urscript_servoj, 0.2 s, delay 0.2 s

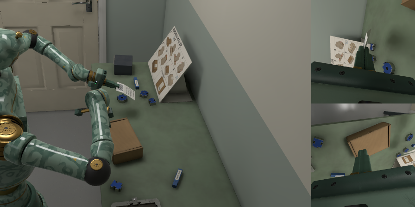R joints 86 41 -71 122 112 -102 -66, 438 -96 228, 21 29 -93, 2 95 31, 0. L joints 84 62 -103 111 -2 -35 16, 597 236 171, 88 -34 -34, -32 12 -94, 0. Torso joints 334. Base. Camera 135 -1176 1245, 35 71 -62, 92 -38 8
servoj([1.4969, 0.7149, -1.2442, 2.1323, 1.9499, -1.7862, -1.1530]) # right
rq_move(255) # right
servoj([1.4739, 1.0797, -1.8064, 1.9443, -0.0284, -0.6081, 0.2752]) # left
rq_move(255) # left
set_torso([0.334])
set_base([0.000, 0.000, 0.0000])

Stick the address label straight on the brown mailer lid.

set_base([-0.001, -0.011, -0.0001])
